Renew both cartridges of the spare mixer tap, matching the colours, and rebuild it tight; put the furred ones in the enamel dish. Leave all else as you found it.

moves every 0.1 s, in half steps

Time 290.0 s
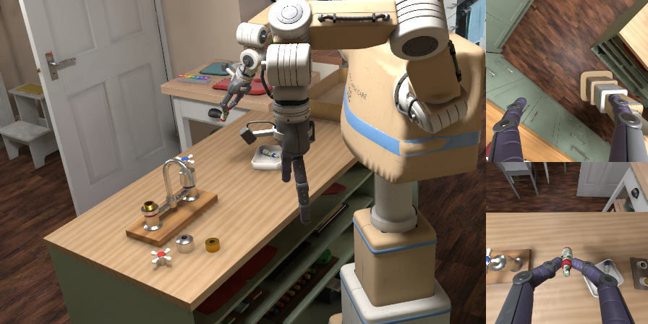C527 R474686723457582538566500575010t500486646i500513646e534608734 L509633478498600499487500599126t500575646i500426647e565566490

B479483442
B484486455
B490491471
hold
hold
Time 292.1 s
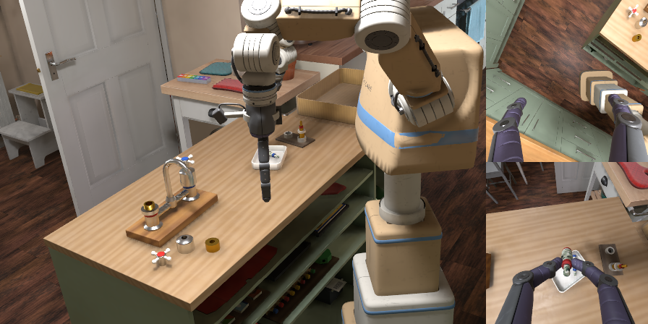C527 R497696743463582544576500565010t500486646i500513646e556612745 L499633496498600500501500600126t500575646i500426647e555566501

R502568496e487544498
R502568496t500511496e492550498
R503570498t500510496i500485494e494550497
R503568498
R503568498
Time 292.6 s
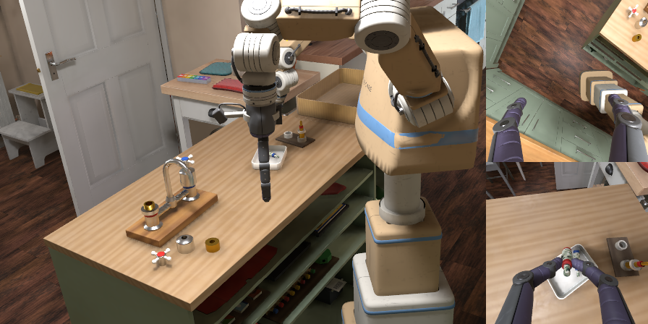C527 R497715743463582544576499565010t500486646i500513646e553623744 L499633496498600500501500600126t500575646i500426647e555567501

R501566497e488538491
R502566496e489542488
R502560496
R503548498
R503542498
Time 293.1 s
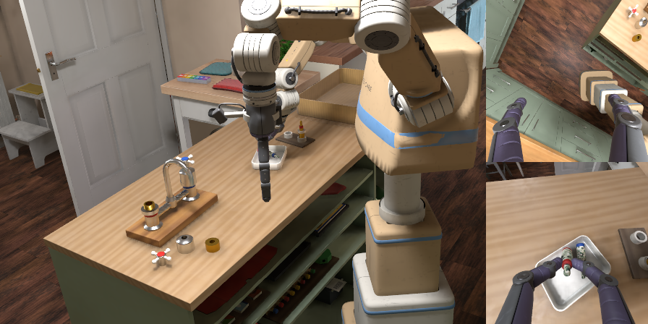C527 R497732743463582544576500565010t500486646i500513646e549633741 L499633496498600500501500600126t500575646i500426647e555566501

R503536498
R507530492
R513528486
R515528482
R518528483
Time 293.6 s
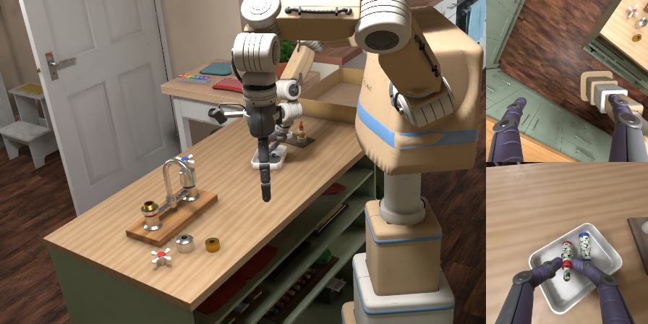C527 R499742740462582544576500565010t500486646i500513646e547638739 L499633496498600500501500600126t500575646i500426647e555566501

R514526488
R508522491
R507512496
R503502498
hold
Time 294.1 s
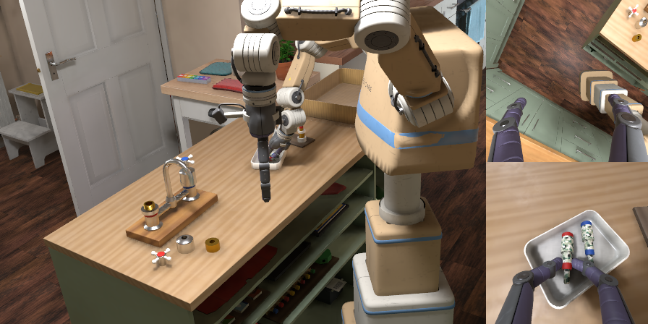C527 R501747738462582544576500565010t500486646i500513646e546641737 L498633496498600500501500600126t500575646i500426647e555566501

hold
hold
hold
R501498502
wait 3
Rt500505498i500492497
